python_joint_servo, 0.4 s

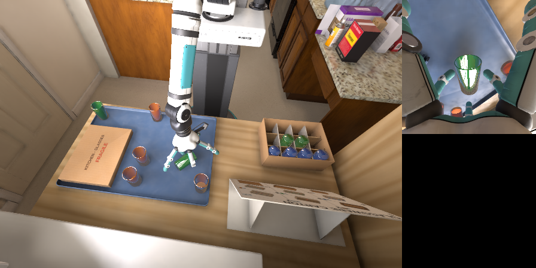R joints 8 57 96 30 21 -26, 630 -39 840, 16 16 -97, 97 -18 13, 158, tips 0 -118 127, 111 -36 129, 24 33 147, -69 95 129, -39 -13 147. Torso joints 806. Base. Camera 986 47 1552, -56 -6 -83, -14 99 2
arm.servo_j([0.148, 1.001, 1.676, 0.516, 0.370, -0.448])
arm.gripper.move(0.158)
arm.move_thumb(0.000, -0.118, 0.127)
arm.move_index(0.111, -0.036, 0.129)
arm.move_middle(0.024, 0.033, 0.147)
arm.move_ring(-0.069, 0.095, 0.129)
arm.move_little(-0.039, -0.013, 0.147)
torso.move(0.806)
base.move(0.000, 0.000, 0.000)

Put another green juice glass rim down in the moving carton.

arm.servo_j([0.204, 1.077, 1.513, 0.443, 0.468, -0.452])
arm.move_index(0.111, -0.036, 0.130)
arm.move_middle(0.025, 0.033, 0.148)
